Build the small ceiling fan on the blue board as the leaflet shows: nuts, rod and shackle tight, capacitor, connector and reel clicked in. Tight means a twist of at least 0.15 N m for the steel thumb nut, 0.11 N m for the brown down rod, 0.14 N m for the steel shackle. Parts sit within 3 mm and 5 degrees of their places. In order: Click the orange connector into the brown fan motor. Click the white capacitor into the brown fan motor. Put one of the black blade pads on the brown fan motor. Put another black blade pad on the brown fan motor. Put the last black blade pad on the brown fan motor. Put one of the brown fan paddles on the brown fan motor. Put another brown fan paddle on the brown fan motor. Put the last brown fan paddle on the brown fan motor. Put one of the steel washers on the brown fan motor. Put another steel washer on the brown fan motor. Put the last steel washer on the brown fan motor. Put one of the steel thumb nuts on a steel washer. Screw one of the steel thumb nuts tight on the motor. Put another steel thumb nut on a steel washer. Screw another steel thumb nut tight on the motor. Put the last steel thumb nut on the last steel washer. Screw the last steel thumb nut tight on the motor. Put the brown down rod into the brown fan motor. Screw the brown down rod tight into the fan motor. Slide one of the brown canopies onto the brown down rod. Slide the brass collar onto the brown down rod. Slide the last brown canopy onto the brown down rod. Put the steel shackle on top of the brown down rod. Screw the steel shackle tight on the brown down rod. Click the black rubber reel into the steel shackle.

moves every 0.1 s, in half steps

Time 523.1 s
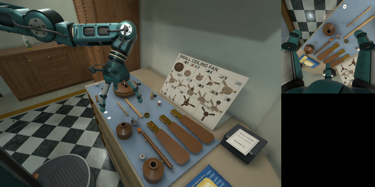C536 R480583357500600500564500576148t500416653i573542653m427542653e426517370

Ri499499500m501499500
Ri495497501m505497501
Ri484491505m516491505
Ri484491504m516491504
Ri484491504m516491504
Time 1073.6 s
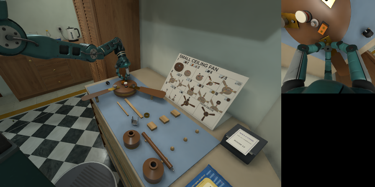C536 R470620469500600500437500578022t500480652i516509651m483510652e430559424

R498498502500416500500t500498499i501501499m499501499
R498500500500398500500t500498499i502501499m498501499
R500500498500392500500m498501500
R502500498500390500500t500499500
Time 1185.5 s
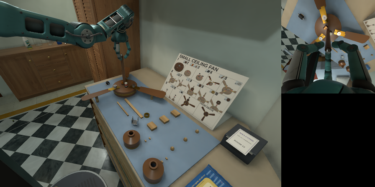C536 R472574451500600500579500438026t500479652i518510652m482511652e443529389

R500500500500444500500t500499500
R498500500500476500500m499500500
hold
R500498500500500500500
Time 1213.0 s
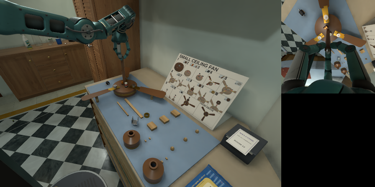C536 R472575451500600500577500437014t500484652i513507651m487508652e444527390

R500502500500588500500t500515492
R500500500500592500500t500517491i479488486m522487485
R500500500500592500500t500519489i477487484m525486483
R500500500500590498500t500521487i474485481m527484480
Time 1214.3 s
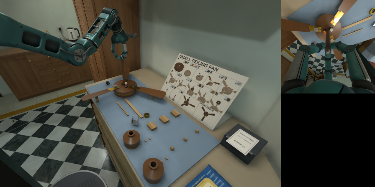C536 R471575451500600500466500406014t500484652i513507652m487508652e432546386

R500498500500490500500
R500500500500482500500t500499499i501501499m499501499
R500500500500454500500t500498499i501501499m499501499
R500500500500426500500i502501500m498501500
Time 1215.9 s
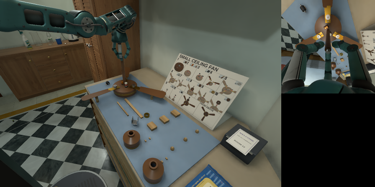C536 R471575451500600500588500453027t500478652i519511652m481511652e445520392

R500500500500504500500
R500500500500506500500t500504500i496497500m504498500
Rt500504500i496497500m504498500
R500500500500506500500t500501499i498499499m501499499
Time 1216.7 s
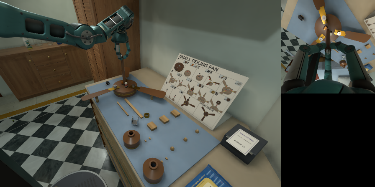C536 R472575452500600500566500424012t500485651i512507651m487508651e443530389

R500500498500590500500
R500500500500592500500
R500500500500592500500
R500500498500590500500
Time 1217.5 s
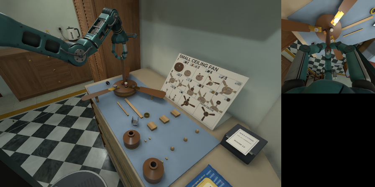C536 R472575451500600500465500406012t500486651i512507651m487508651e432546385

R500500500500500500500
hold
Rt500520489i475486482m526485482
R500500500500498500500t500510496i487493493m513492493
R500498500500496500500t500499500i499500500m501500500
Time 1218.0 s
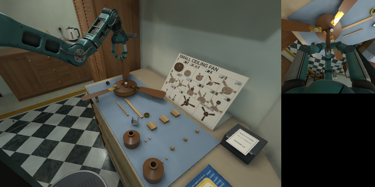C536 R472575451500600500466500406013t500485651i512507651m487508651e432546385

R500498500500492500500i501500500m499500500
R500500500500490500500t500499499i501501499m499501499
R500500500500490500500t500499499i501501499m499501499
R500500500500492500500t500498500i502501500m498501500
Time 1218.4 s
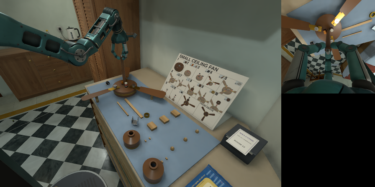C536 R472575451500600500472500404018t500483651i515508651m485509651e433546385

R500498500500472500500t500498500
R500498500500438500500t500499500
R500500500500416500500i502501500
R502500500500410500500t500498501m499501501
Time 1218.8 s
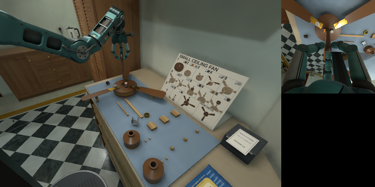C536 R471575451500600500519500402021t500481651i516509652m483510651e437543385

R502500500500410500500t500497501i503502501m498501501
R500500500500410500500t500497501
R500500500500412500500
R500498500500416502500m499501500
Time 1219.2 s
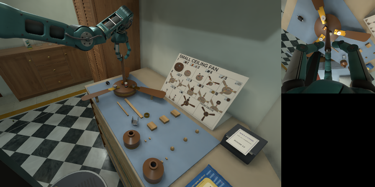C536 R471575451501600500575500434026t500478652i519511652m482511652e443532389

R500498500500432502500
R500498500500464500500
R500500500500490500500
hold
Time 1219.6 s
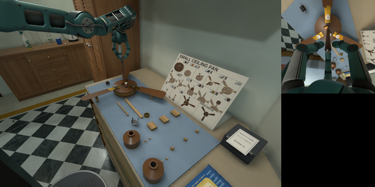C536 R471575451500600500588500453027t500478652i519511652m481511652e445520392

hold
R500500500500502500500t500504500i496498500m504498500
R500500500500504500500t500509500i491495500m508495500
R500500500500504500500t500502499i496498498m504498498
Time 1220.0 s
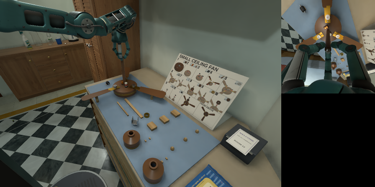C536 R471575451500600500588500452017t500483652i514508653m485509653e445521392

R500500500500506500500t500510496i486492493m514492493
R500500500500510500500t500518490i478487484m522487485
R500500500500518500500t500523487i473484480m527484480
R500500500500544500500m526485481
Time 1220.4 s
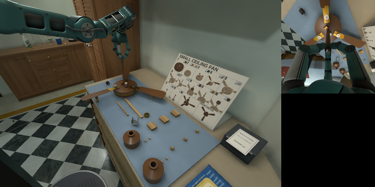C536 R472575451500600500581500442013t500485651i512507651m487507651e445524391

R500500500500574500500t500521488
R500500500500588500500i474485481
R500500500500590500500
R500500500500592500500
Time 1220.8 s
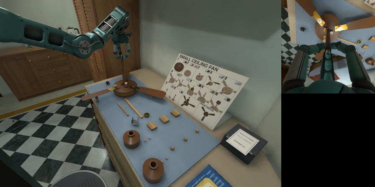C536 R472575451500600500539500408012t500485651i512507651m487507651e440539386

R500500500500592498500
R498500500500592498500
R498500500500586500500
R498500502500556500500
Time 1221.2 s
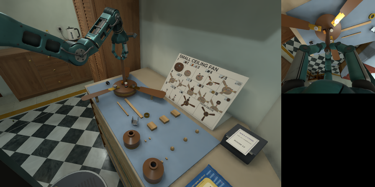C536 R472575451500600500470500405012t500485651i511506650m487508651e433546385

R498500502500522500500t500522487i477486483m526484481
hold
hold
Rt500511495i487492493m515491492
Rt500499500i499500500m501500500
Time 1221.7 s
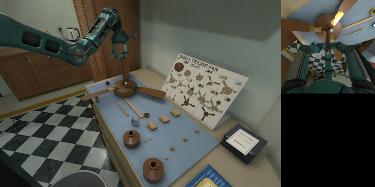C536 R472575451500600500466500406013t500485651i511507651m486508651e432546385

Ri501500500m499500500
R498502502t500499499i501501499m499500499
Rt500498499i501501499m499501499
Rt500497500i501501500m498501500
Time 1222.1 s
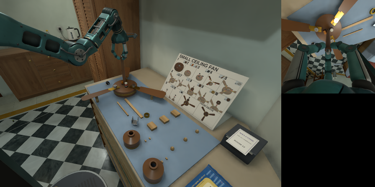C536 R472575452500600500466500406018t500482651i514508651m484509651e432546386

Ri502501500m497502500
Rm498501500
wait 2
Rt500498500i502501500
Rt500497501i503502501m499501501
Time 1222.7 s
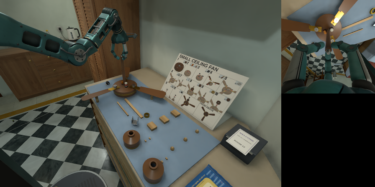C536 R471575452500600500466500406024t500479651i517510651m482510651e432546386

Ri503502501m498501501
hold
Ri502501501
R500496500t500499500
R500488498
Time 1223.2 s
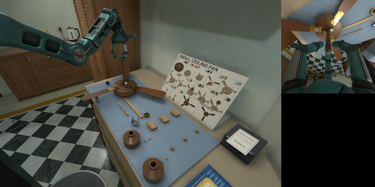C536 R472575452500600500466500406029t500477652i520511652m480511652e432546386

R500476498
R500464500
R500462500
R500468500
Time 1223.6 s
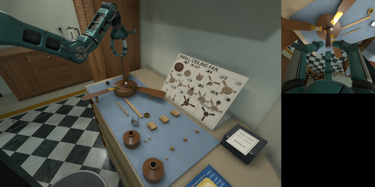C536 R472569451500600500466500406029t500477652i520511653m480511652e433544387

R498482500
hold
R500498500
hold
hold
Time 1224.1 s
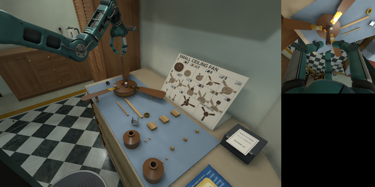C536 R471566451500600500466500406029t500477652i520511653m480511652e434542388

Rt500485501i494497500m506497500
Rt500478504
Rt500478503
Rt500477501
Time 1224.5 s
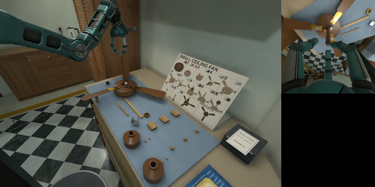C536 R471566451500600500466500406035t500457655i515509653m485509652e434542388

Rt500477499
Rt500477497
Rt500482497
Rt500487498
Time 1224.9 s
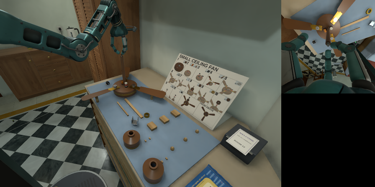C536 R471566451500600500466500406052t500429653i514508653m486508652e434542388

Rt500491499
Rt500493499
Rt500493499
Rt500493498
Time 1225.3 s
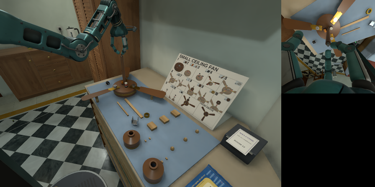C536 R471566451500600500466500406060t500418652i514508653m486508652e434542388

R500500498t500493498
R504506487498502498500t500493498
R510514470495502495500
R516526443491502493500t500495498
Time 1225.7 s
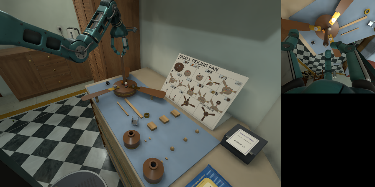C536 R472568449502600498465499406066t500409649i514508653m486508652e434544386

R525538420489504492500t500494498
R530550401486510490500t500494498
R533556388484514488500t500495498
R532558384484516488500
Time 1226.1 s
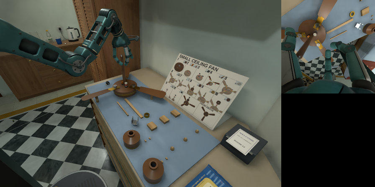C536 R477576432507599491460494408070t500403647i514508653m486508652e432556376

R532558382484520488500
R530558383486524488500
R530558383488524486500
R528556383488524486500
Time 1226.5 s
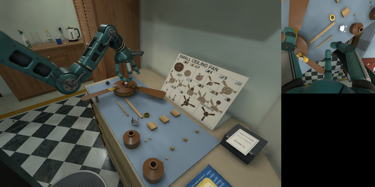C536 R485590403515596478444490418071t500401646i514508653m486508652e427567362

R528554381488524484500
R527550379485522482500
R527548379485518482500
R527546379485514482500
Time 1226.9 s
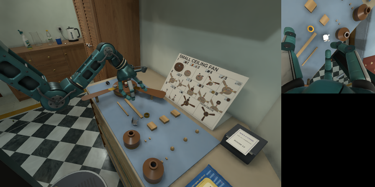C536 R491600376522592466430490429071t500401646i514508653m486508652e419575348

R527544377485512480500
R527542375485508478500
R527542377483506478500
R523540378482504476500
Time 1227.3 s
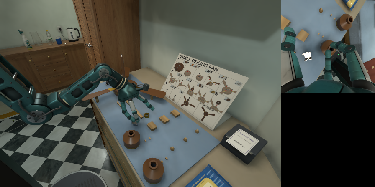C536 R497609349532583455424494435071t500401646i514508653m486508652e409580336

R519540378482502476500
R515540377483504478500
R513538377483508480500
R512534387486510484500
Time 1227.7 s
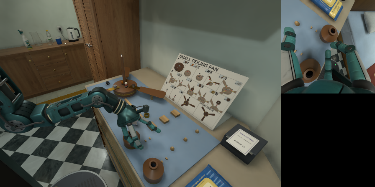C536 R501617326541573445422497438071t500401646i514508653m486508652e399581329

R513530403488512488500
R510520430493510491500
R506512457495508493500
R503506481
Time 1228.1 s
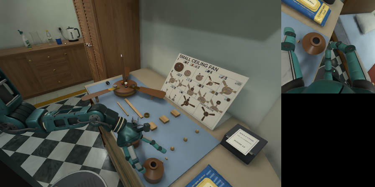C536 R503622306542565436417500445071t500401646i514508653m486508652e398581328

hold
hold
hold
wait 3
R500508500t500499499
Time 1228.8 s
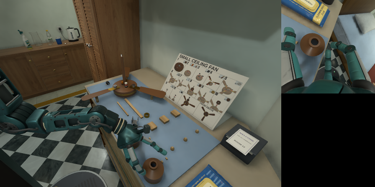C536 R503622306542564436416500445071t500401646i514508653m486508652e398581329

R500518500
R500532500
R502540500
R502540502
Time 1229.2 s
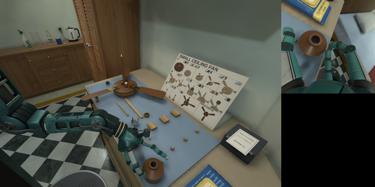C536 R503627306542564436416500445071t500400645i514508653m486508652e399581329

R500532500
R498522500
R498512500
hold
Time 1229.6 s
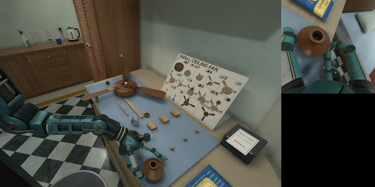C536 R503633306542564436416500445072t500400645i514508653m486508652e400581329

hold
hold
Rt500513506i495497500m505497500
R500500500
Rt500512505i495497500m505497500
